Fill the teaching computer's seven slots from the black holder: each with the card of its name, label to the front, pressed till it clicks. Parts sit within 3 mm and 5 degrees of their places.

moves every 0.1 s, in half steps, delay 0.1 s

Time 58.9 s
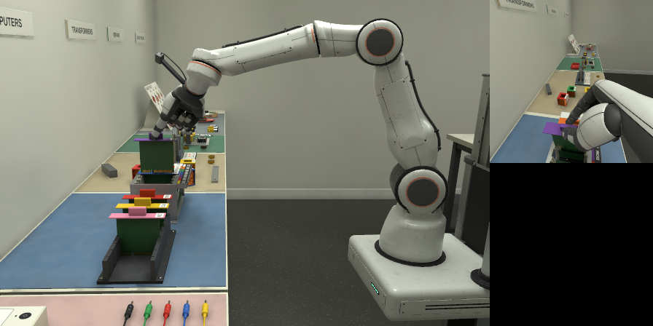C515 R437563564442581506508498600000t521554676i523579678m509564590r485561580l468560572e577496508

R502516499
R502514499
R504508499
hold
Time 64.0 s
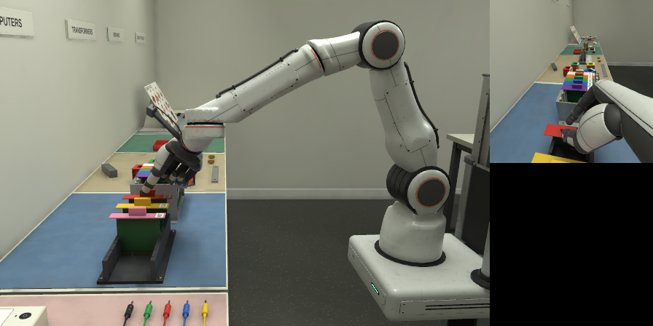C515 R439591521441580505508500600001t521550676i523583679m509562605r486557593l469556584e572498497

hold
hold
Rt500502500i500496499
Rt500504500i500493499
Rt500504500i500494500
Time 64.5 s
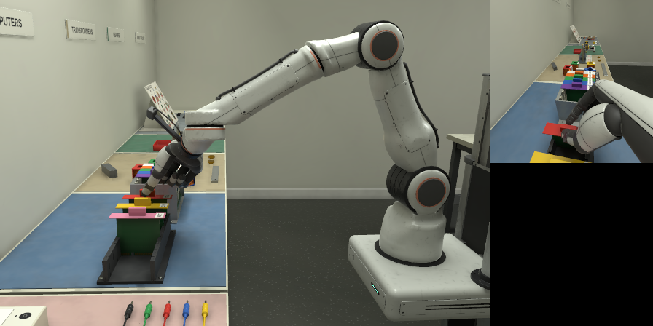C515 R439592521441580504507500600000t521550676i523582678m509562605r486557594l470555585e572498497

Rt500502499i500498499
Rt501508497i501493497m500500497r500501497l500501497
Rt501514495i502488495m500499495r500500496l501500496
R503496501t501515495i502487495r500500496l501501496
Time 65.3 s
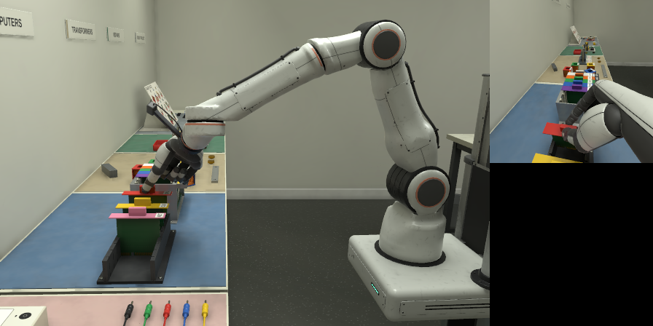C515 R439588521441580504507500600000t521553676i523578678m509561598r486557587l470557579e574497497

R502400499m500500496r500501496l500501497
R501398502t502514496m500500496r499501496l500501497
R500402513m500501496r499501497l500501497
R500408530500500500500
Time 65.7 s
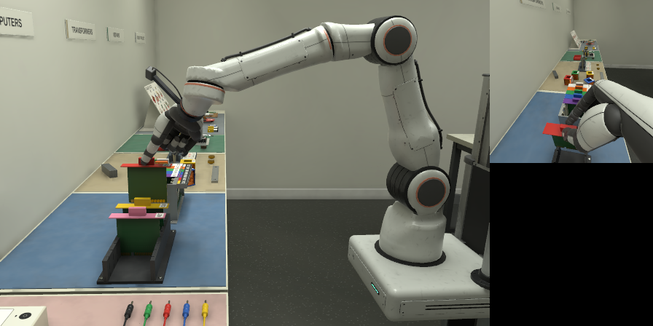C515 R439570521441581504507500600000t521553676i523578678m509561593r486558583l470558575e580495498

R499436560m500502498r500502498
R497466589
R496486604
R496498604
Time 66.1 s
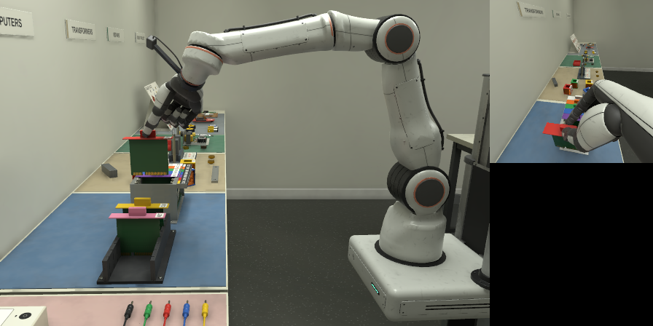C515 R439554533442581504507500600000t521553676i523579678m510564590r486560580l469559573e582495501

R496514593
R497526578
R499534549
R502534523
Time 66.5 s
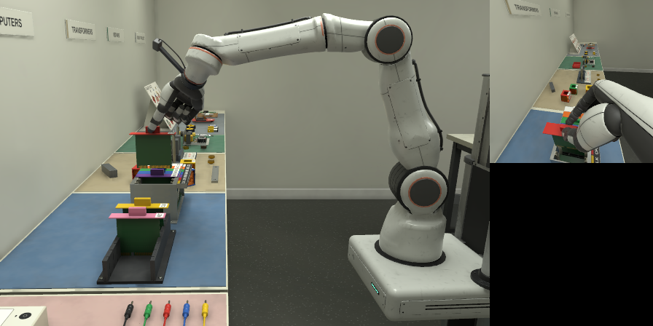C515 R438556553441581503507501600000t521553676i523579678m510564590r486560580l469559573e580495505

R504520505
hold
hold
R502498499
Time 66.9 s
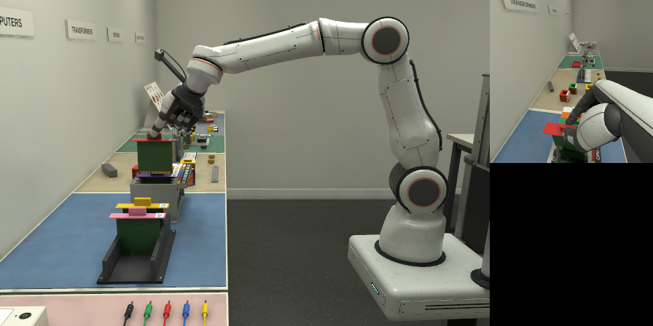C515 R438561556441581504507500600000t521553676i523579678m510564590r486560580l469559573e579495506

R502500499
R502508499503500501500
R502514499
R502518499502500499500
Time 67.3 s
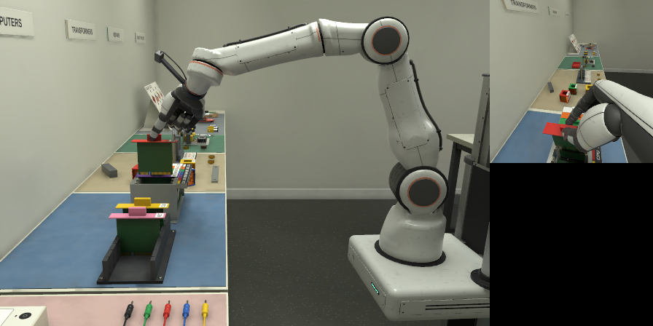C515 R438562556441580505507499600000t521553676i523579678m510564590r486560580l469559573e579495506

R503516501
R503516501
R503514501
R502508499
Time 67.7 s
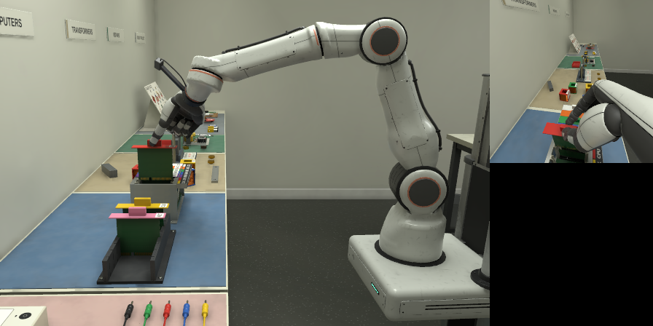C515 R438566556441581505507498600000t521553676i523579678m510564590r486560580l469559573e578496506

hold
hold
hold
R503514501
R503530501
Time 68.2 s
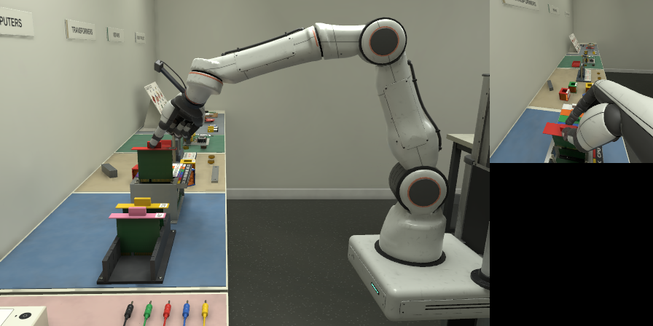C515 R438567556441581505507499600000t521553676i523579678m510564590r486560580l469559573e578496506

R502546499503500501500
R504554499504502500500
R503560497509500501500
R501558497513500501500
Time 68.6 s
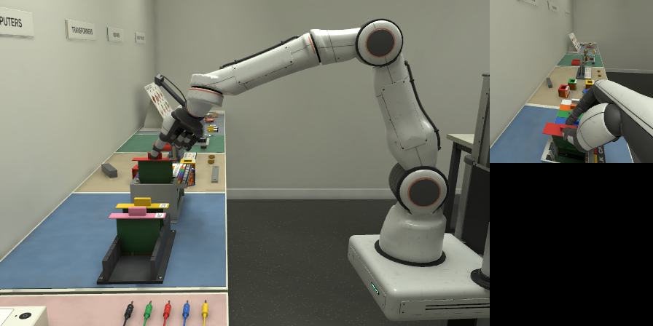C515 R438575556441581506507497600000t521553676i523579678m510564590r486560580l469559573e575497506

R501550497513500500500
R502538499509500501500
R503528501504502500500
R503524501
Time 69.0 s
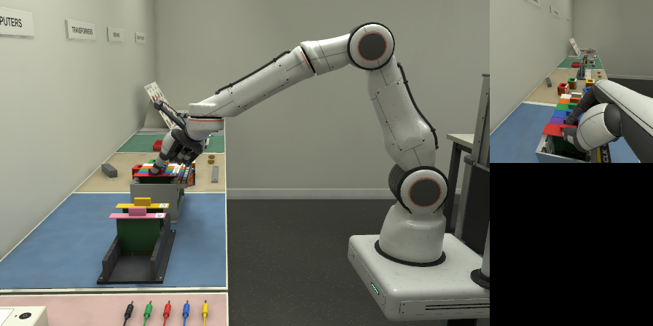C515 R438588556441580513507489599000t522553676i523579678m510564590r486560580l469559573e571499505

R503522501
R503530501
R501540502
R501546502
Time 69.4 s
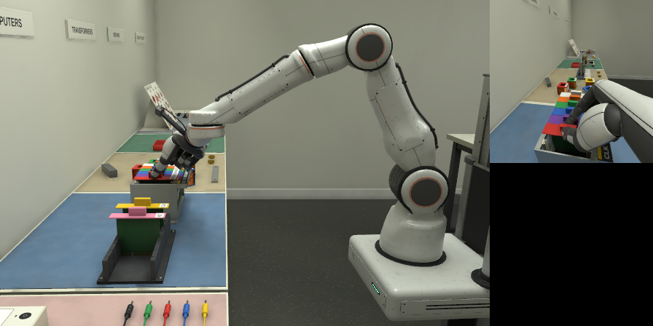C515 R438590556440579514508488599000t523554676i523579678m510564590r486560580l469559573e569499505

R501546502
R499542503
R498526505
R498510505
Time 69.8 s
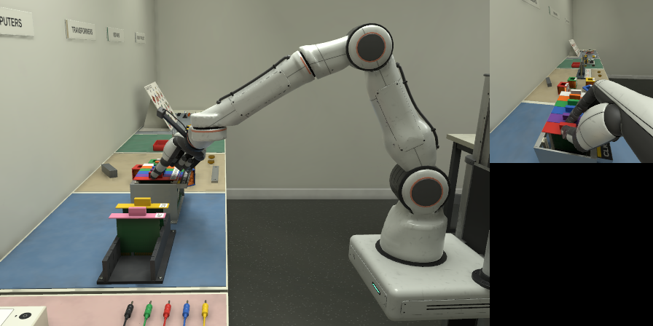C515 R438591555439578514508488599000t526556675i523581678m510564590r486560580l469559573e569499505

R498498505
R499490503
R499490503
hold
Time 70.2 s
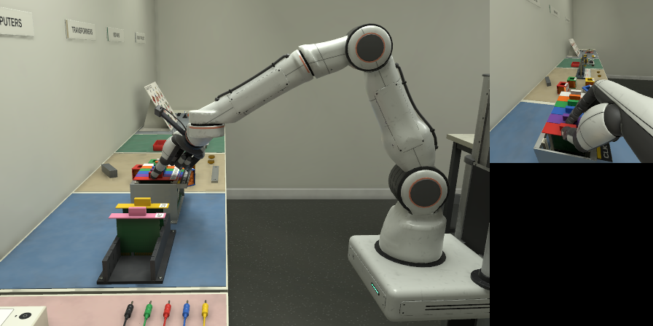C515 R438591556441580514508488599000t524554676i523580678m510564590r486560580l469559573e570499505

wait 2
R501496502t501507498i501493498
R501498502t501500500i500501500
Rt500499500
R501496502t500499500i500501500
R501490502
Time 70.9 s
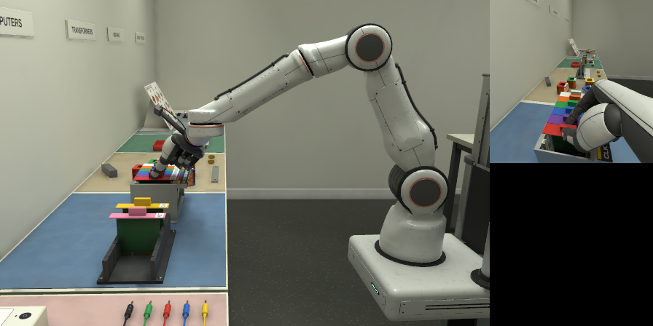C515 R438590556441580514508488599000t523552676i523581678m510564590r486560580l469559573e570499505

R501482502
R504464499
R504448488
R505450456498500501500i500502500m500498504r500499502l500499502
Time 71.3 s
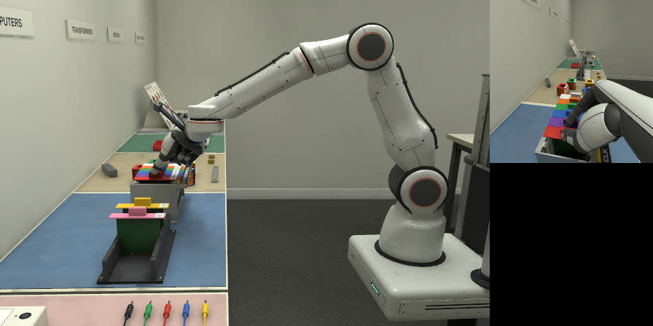C515 R438586556441580515508488599000t522551676i523581678m510564590r486560580l469559573e571498505

R506466423496500500500t499500500m500497506r500499505l501496504
R507484404494500500500t499499500m500496507r500499505l501497507
R505496400491500499500m499500509r500498509l500499504
R507502399491498499500l500500503
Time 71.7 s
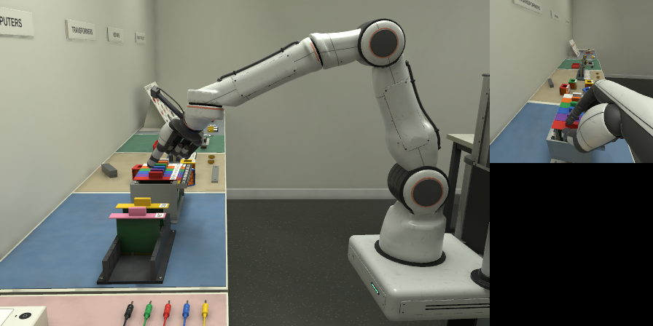C515 R438579544441580513508490599000t522552676i523582678m510561595r486559583l469556576e575497501

R506500402491498499500m499502505r500499507l501500502
R507500399491498499500m500500503r500500503l501500502
R506506402491498499500m500500503r500500502l501500502
R507522414493500498500l500500503
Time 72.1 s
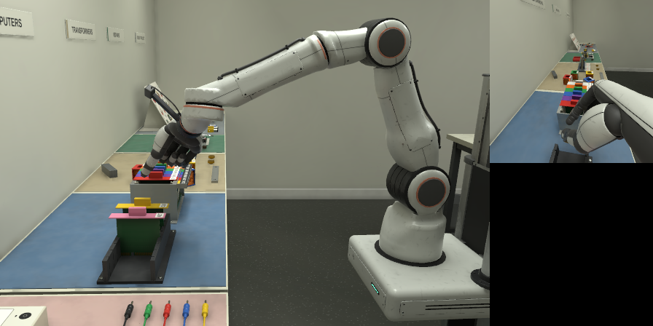C515 R439578519441580508508496600000t522551676i523583678m509562604r486557593l470556581e576497497

R505538432495500498500
R501542463l500500502
R500540489
R502534499498498501500
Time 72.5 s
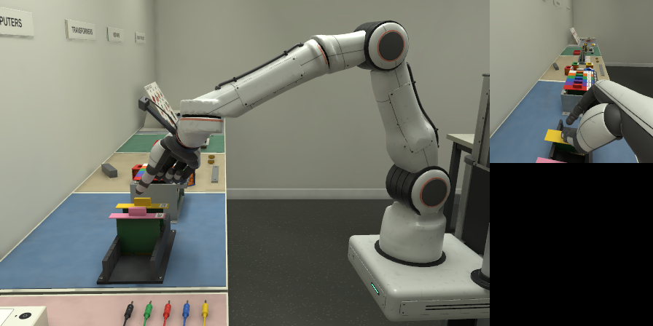C515 R440585504442581506509499600000t522551676i523583678m509562605r486557594l470556584e572499492

R503528503
R503516503
R503504501
hold
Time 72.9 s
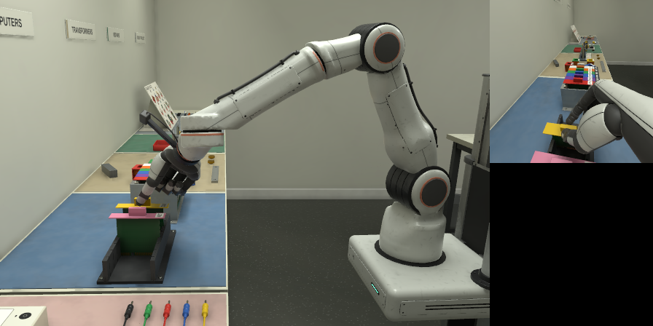C515 R440592504441581505508500600000t522551676i523583678m509562605r486557594l470556584e570499492

hold
Rt500501501i500497500
Rt500504501i500495500
Ri500494500
Rt500503499i500497499
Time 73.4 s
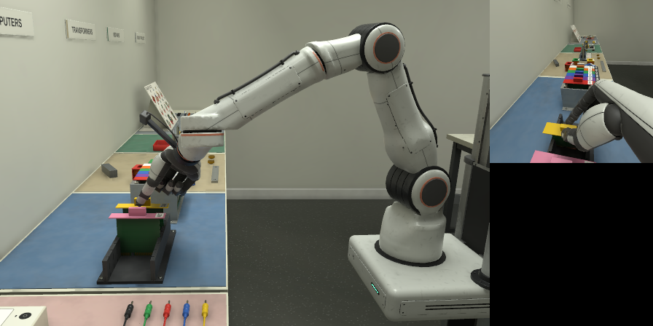C515 R440592504441581505508500600000t522552677i523580679m509562605r486557594l470556584e570499492

Rt501508497i502492497m500500497r500501498l501500498
Rt501514495i502487495m500499495r500500496l501501496
R503496501t501516494i502485494r500500496
R503480501t501516495i502484495m500500495r500500496l501501496
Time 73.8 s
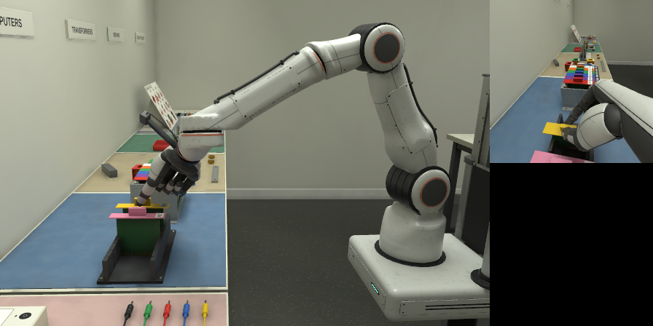C515 R440592504441581505508500600000t522553677i523579678m509561602r486557591l470556581e570499492

R503460501m500500495r500500496l501501497
R503436501m500500496r499500496l500501497
R503416501m500500496r499501496l500500497
R503404501m500500496r500501496l500501497
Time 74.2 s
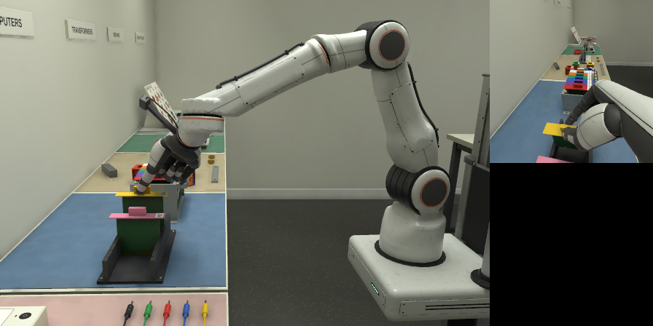C515 R440581504441581505508500600000t521553677i523578679m509561596r486557586l470558577e573498493

R501400504m500500496r500501496l500501497
R500400511m500501496r500501497l500501497
R500408523
R499434554m500501497r499502498l500501499
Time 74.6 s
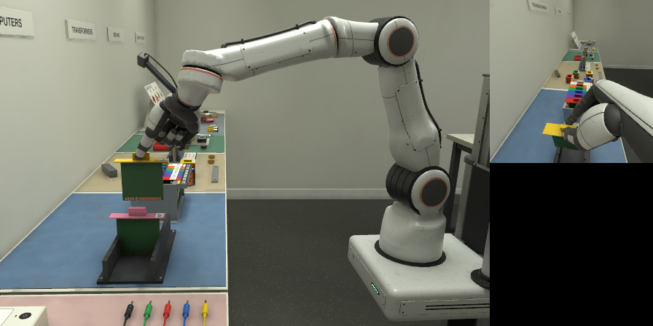C515 R440560505442581505508500600000t521553677i523578679m509562591r486558581l469559573e578496494

R499464584
R496484599
R497492601t502516495m500501499r500502499
R496500599
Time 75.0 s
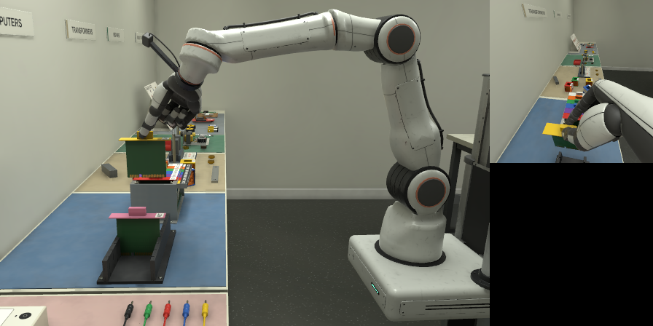C515 R439553524442581504507500600000t521553677i523578679m509563589r485560580l469560572e581495498

R497504601
R497516591
R499528577
R500534547
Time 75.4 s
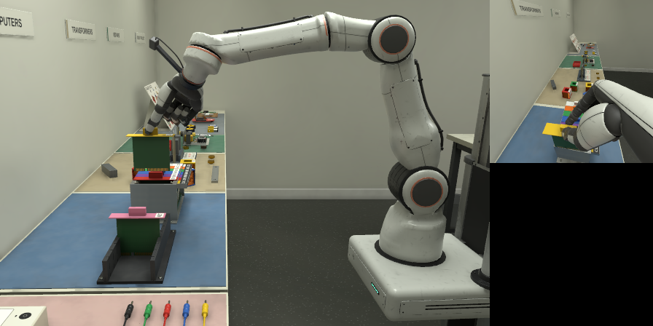C515 R438555544442581504507501600000t521553677i523578679m509564589r486561579l469560572e581495503

R501530521
R501518504
R502506499
hold
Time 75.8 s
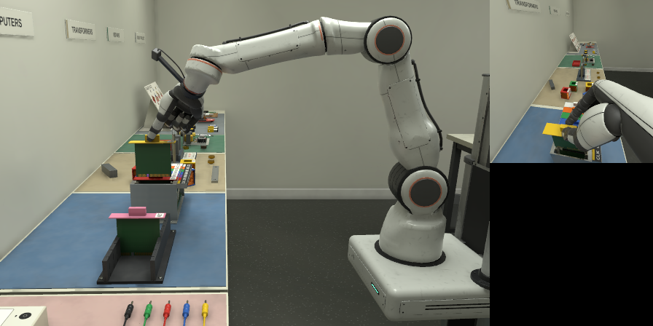C515 R438561549441581504508500600000t521553677i523578679m509564589r486561579l469560572e580495504

hold
R503506501504502500500
R503516501
R502520499
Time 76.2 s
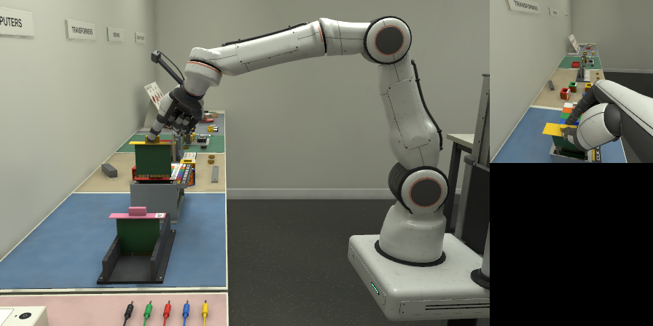C515 R438562549442581506508498600000t521553677i523578679m509564589r486561579l469560572e579495504

R502516499
R502514499502500499500
R503514501
R503508501
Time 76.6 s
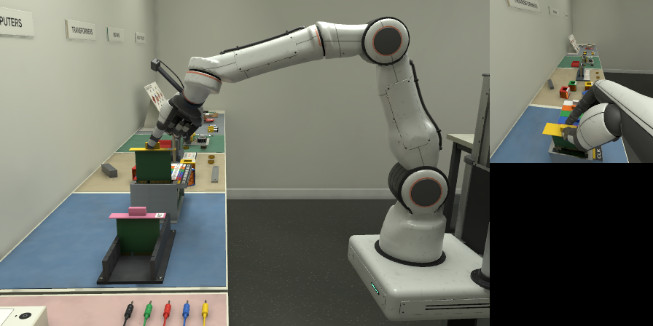C515 R438566549442581507508497600000t521553677i523578679m509564589r486561579l469560572e578496504

hold
hold
R504512500
R503530501
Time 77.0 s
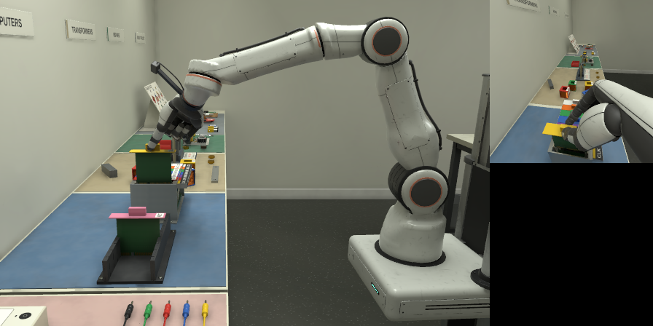C515 R438568549442581507508497600000t521553677i523578679m509564589r486561579l469560572e578496504

R502546499503500501500
R502556499505500502500
R503560497510500503500
R503558497515500501500
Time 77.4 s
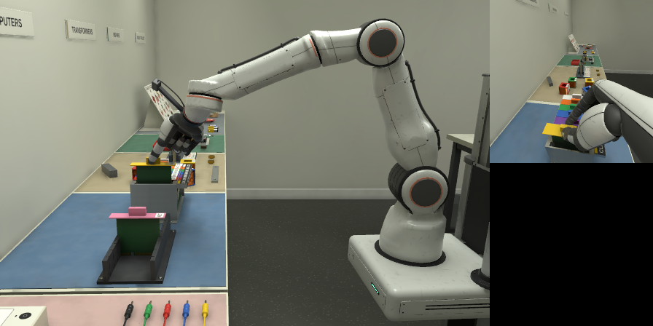C515 R438579549441580509508495599000t522553677i523578679m509564589r486561579l469560572e575497504

R503550497513500500500
R502538499509500501500
R503530501
R503524501
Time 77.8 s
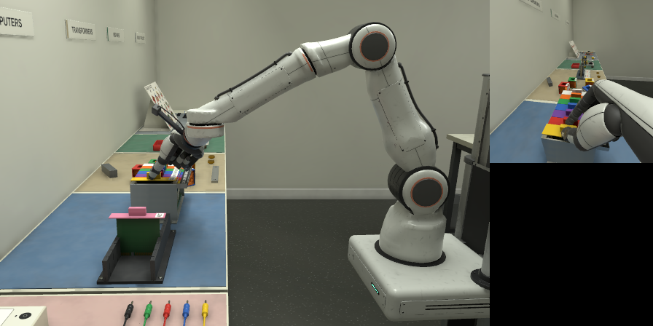C515 R438589548441579516508486599000t522553677i523579679m509564589r486561579l469560572e571499503

R501520502
R501530502
R501540502
R499546503
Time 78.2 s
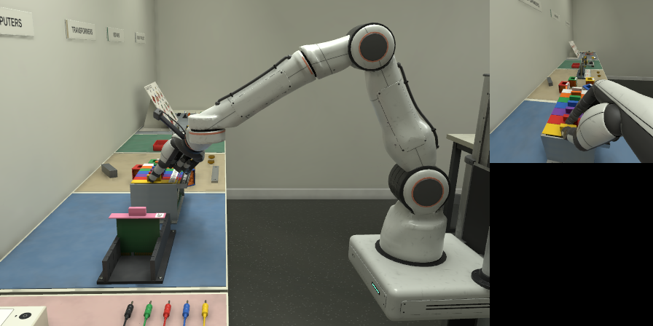C515 R438590548440578516508486599000t523554676i523579679m509564589r486561579l469560572e570499503

R500546504
R498542505
R498528505
R498512505
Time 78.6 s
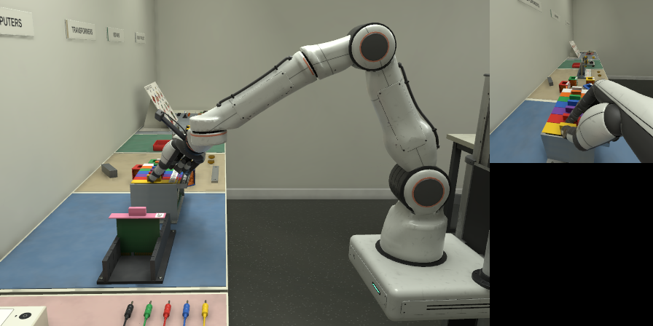C515 R439591548439578515508486599000t525555676i523580679m509564589r486561579l469560572e570499503

R498500505
R500492504
R500492504
hold
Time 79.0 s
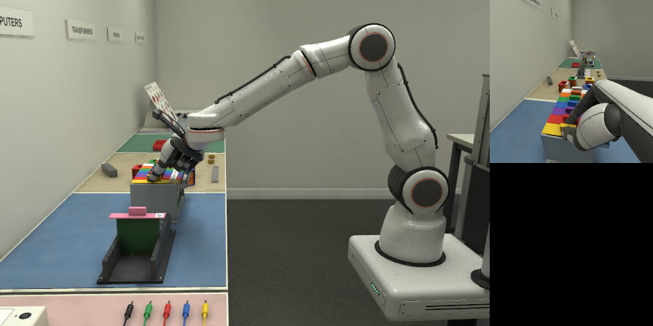C515 R438590548441579516508486599000t523554676i523579679m509564589r486561579l469560572e570499503

hold
R501496502t500508498i501492498
R500498500t500501500i500501500
R499498498t500499500
R500496496t500498500i500501500
